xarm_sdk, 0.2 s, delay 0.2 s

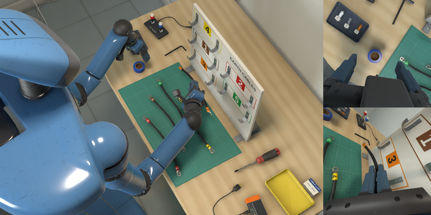R 628 26 886, 64 69 -34, 56 -13 82, 8. L 552 307 877, 27 3 -96, 20 -98 3, 94. Base. Camera -117 -750 2544, 30 40 -86, 78 -62 -2
right.set_servo_cartesian([628.0, 26.1, 885.7, 112.3, -28.0, 126.3])
right.set_gripper_position(73)
left.set_servo_cartesian([552.0, 307.2, 877.4, 178.4, -15.7, 12.0])
left.set_gripper_position(850)
base.move(0.0, 0.0, 0.0)

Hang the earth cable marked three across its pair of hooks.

right.set_servo_cartesian([637.5, 61.8, 902.6, 101.6, -15.9, 132.6])
right.set_gripper_position(3)
left.set_servo_cartesian([552.0, 307.2, 877.5, 178.4, -15.8, 12.0])
base.move(0.1, 0.0, 0.0)
